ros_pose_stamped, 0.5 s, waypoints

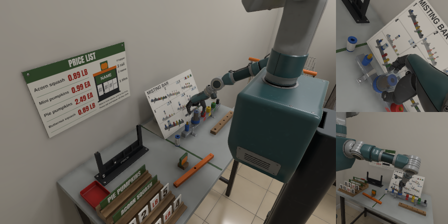R 469 -394 127, -1 0 -100, 91 42 -1, 56, tips 15 11 124, 23 83 126, 6 83 125, -10 41 66, -21 39 59. Base. Camera -9 523 833, 49 -66 -57, -80 -60 0
pose: {position: {x: 0.4693, y: -0.3935, z: 0.1270}, orientation: {x: -0.539, y: -0.842, z: 0.005, w: 0.004}}
gripper: {position: 0.0564}
thumb: {thumb_x: 0.0152, thumb_y: 0.0114, thumb_z: 0.1245}
index: {index_x: 0.0233, index_y: 0.0827, index_z: 0.1256}
middle: {middle_x: 0.0062, middle_y: 0.0829, middle_z: 0.1253}
ring: {ring_x: -0.0102, ring_y: 0.0405, ring_z: 0.0658}
little: {little_x: -0.0211, little_y: 0.0394, little_z: 0.0593}
base: {forward: 0.0000, left: 0.0000, turn_left: 0.000}

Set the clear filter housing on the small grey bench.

pose: {position: {x: 0.4697, y: -0.3925, z: 0.1274}, orientation: {x: -0.748, y: -0.664, z: 0.006, w: 0.003}}
gripper: {position: 0.0569}
thumb: {thumb_x: 0.0154, thumb_y: 0.0115, thumb_z: 0.1245}
index: {index_x: 0.0233, index_y: 0.0828, index_z: 0.1256}
middle: {middle_x: 0.0062, middle_y: 0.0831, middle_z: 0.1252}
little: {little_x: -0.0208, little_y: 0.0395, little_z: 0.0595}
